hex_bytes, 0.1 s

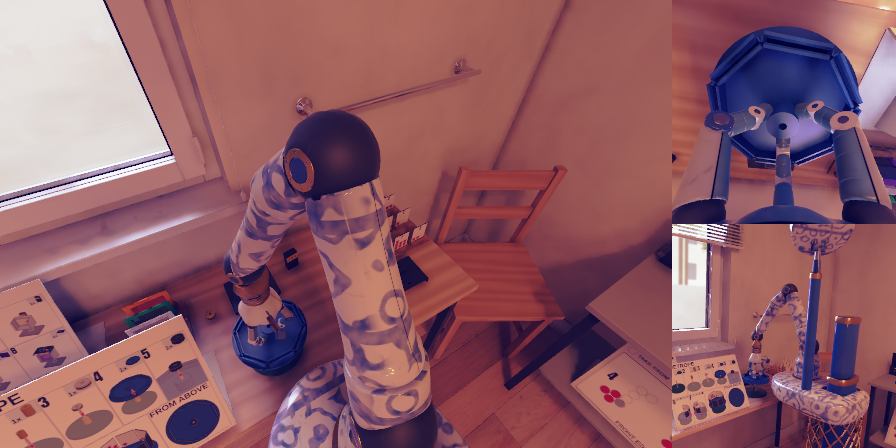R -161 706 337, 2 100 0, -99 2 -14, 28, tips 0 -23 146, 20 10 146, -19 10 146. Base. Head -29 46. Camera 1549, 0 72 69, 100 0 0

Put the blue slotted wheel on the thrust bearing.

7F280380A800800800E77800800800800800800800800800800800800800800
